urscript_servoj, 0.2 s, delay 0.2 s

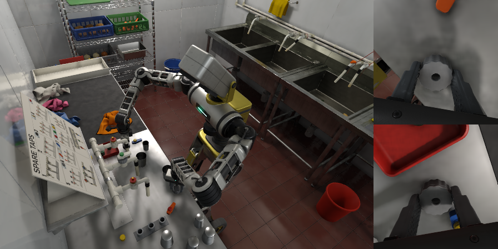R joints 77 59 -106 98 -101 65 -122, 417 -304 22, 0 0 -100, -25 -97 0, 43. L joints 88 28 -126 122 -113 60 -34, 290 101 21, 0 0 -100, 71 -71 0, 44. Torso joints 427. Base. Camera 643 662 1095, -41 -61 -68, -86 51 7
servoj([1.3465, 1.0257, -1.8460, 1.7151, -1.7661, 1.1299, -2.1373]) # right
rq_move(155) # right
servoj([1.5407, 0.4835, -2.2073, 2.1319, -1.9791, 1.0469, -0.5891]) # left
rq_move(153) # left
set_torso([0.427])
set_base([0.000, 0.000, 0.0000])

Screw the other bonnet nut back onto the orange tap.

servoj([1.3520, 1.0299, -1.8436, 1.7218, -1.7640, 1.1368, -2.1366]) # right
rq_move(178) # right
servoj([1.5543, 0.4888, -2.2002, 2.1453, -1.9658, 1.0549, -0.5903]) # left
rq_move(177) # left
